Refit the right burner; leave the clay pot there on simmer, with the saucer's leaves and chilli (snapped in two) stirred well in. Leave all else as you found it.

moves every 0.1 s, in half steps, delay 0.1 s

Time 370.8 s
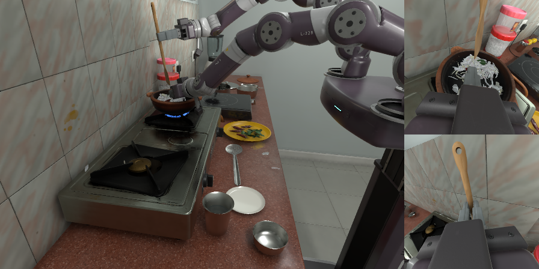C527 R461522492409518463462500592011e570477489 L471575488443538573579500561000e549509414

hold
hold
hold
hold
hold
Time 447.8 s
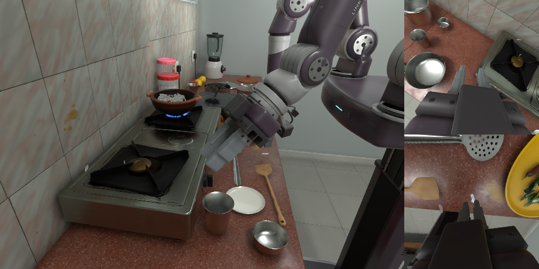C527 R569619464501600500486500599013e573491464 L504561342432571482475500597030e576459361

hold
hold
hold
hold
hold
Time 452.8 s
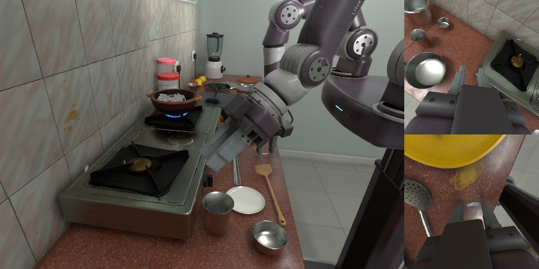C527 R569628465500600500598500519044e567500464 L504561342432571482475500597030e576459361

R502510500
R502510500
R502510500500500500497
hold
hold
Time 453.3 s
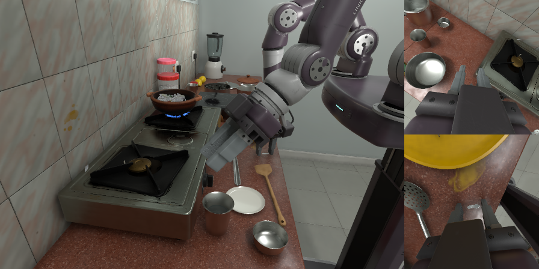C527 R569630465500600500598500519044e567502465 L505561342432571482475500597030e576459361

R500498502
hold
hold
hold
hold
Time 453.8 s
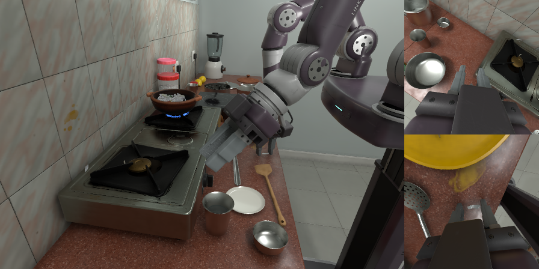C527 R568630465500600500598500519041e567502465 L504561342432571482475500597030e576459361

hold
hold
hold
R502500498500500500497
R504500499500500500496
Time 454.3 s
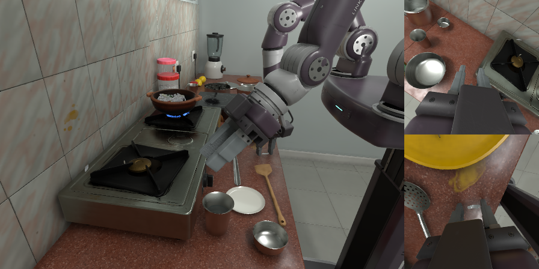C527 R568629465500600500598500519041e567502465 L504561342432571482475500597030e576459361

hold
R504498501500500500497
hold
R502498500500500500497
hold
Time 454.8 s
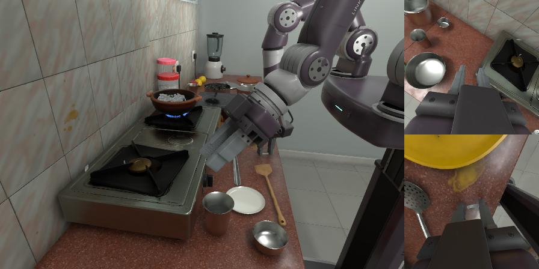C527 R569629465500600500598500519035e567502465 L504561342432571482475500597030e576459361

R500500500500500500497
R500498500
R502492500500500500497
R502480500
R504468501500500500497
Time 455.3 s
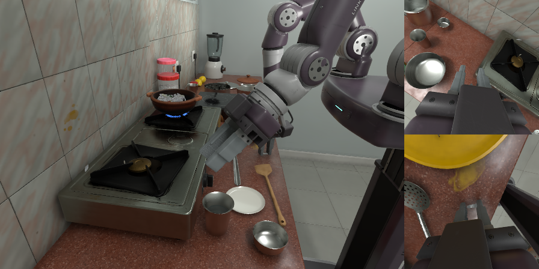C527 R569629465500600500598500519026e567501464 L504561342432571482475500597030e576459361

R502464500
R502468500
R502482500
R502494500
hold
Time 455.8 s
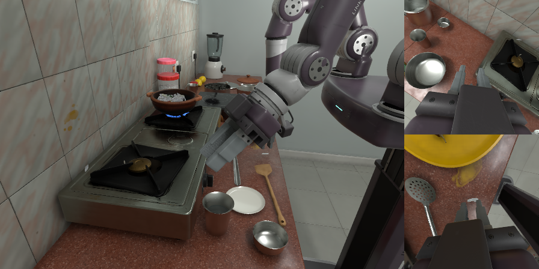C527 R569621465500600500598500519023e569494464 L504561342432571482475500597030e576459361

hold
hold
hold
hold
hold
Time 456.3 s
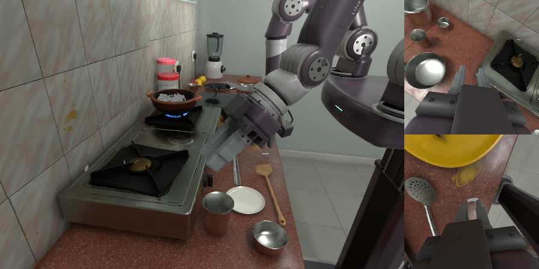C527 R569621465500600500598500519023e569494464 L504561342432571482475500597030e576459361

hold
hold
hold
hold
hold
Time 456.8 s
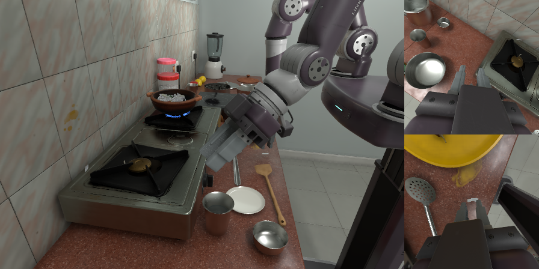C527 R569621465500600500598500519023e569494464 L504561342432571482475500597030e576459361

hold
hold
hold
hold
hold
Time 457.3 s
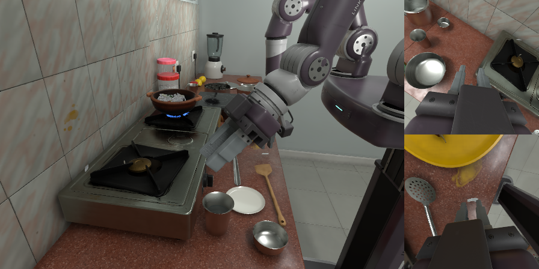C527 R569621465500600500598500519023e569494464 L504561342432571482475500597030e576459361

hold
hold
hold
hold
hold
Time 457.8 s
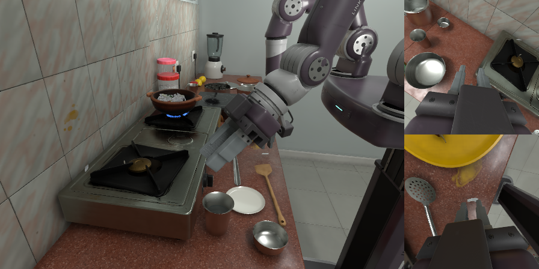C527 R569621465500600500598500519023e569494464 L504561342432571482475500597030e576459361

hold
hold
hold
hold
hold
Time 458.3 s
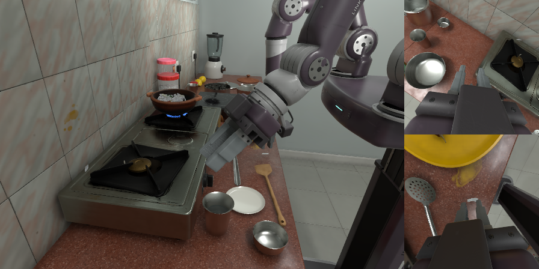C527 R569621465500600500598500519023e569494464 L504561342432571482475500597030e576459361

hold
hold
hold
hold
hold
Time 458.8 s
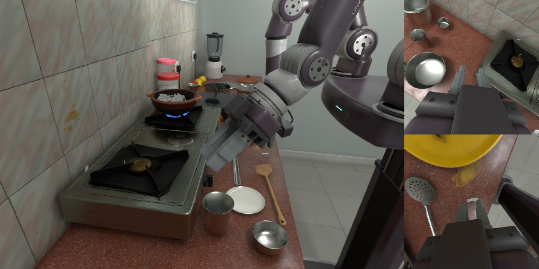C527 R569621465500600500598500519023e569494464 L504561342432571482475500597030e576459361

hold
hold
hold
hold
hold
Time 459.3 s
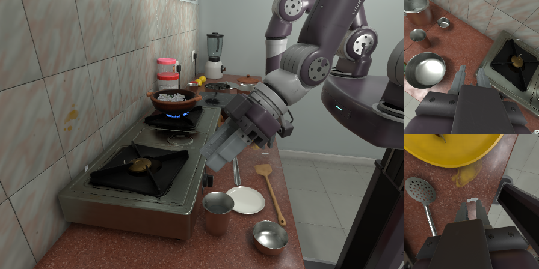C527 R569621465500600500598500519023e569494464 L504561342432571482475500597030e576459361

hold
hold
hold
hold
hold
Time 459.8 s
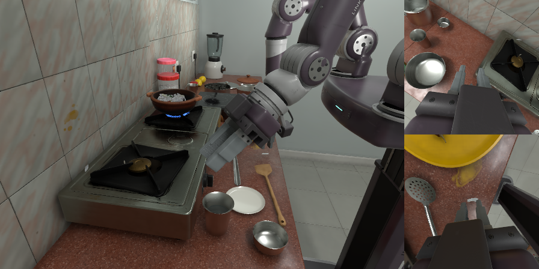C527 R569621465500600500598500519023e569494464 L504561342432571482475500597030e576459361

hold
hold
hold
hold
hold
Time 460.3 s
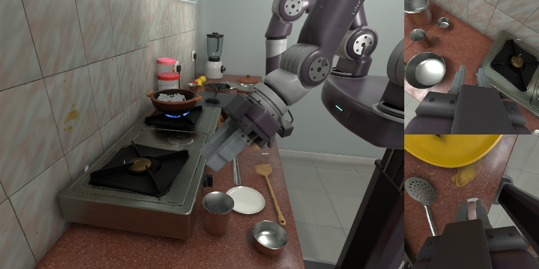C527 R569621465500600500598500519023e569494464 L504561342432571482475500597030e576459361

hold
hold
hold
hold
hold
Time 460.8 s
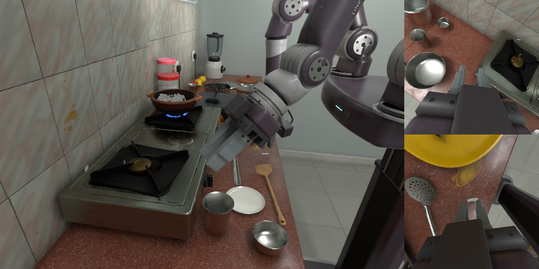C527 R569621465500600500598500519023e569494464 L504561342432571482475500597030e576459361

hold
hold
hold
hold
hold
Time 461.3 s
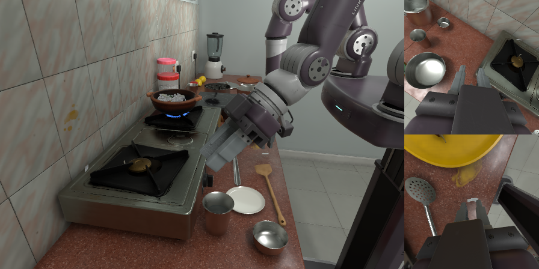C527 R569621465500600500598500519023e569494464 L504561342432571482475500597030e576459361

hold
hold
hold
hold
hold
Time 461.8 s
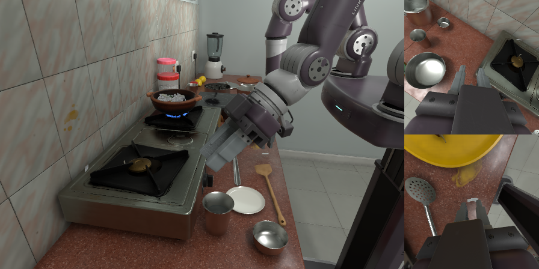C527 R569621465500600500598500519023e569494464 L504561342432571482475500597030e576459361

hold
hold
hold
hold
hold
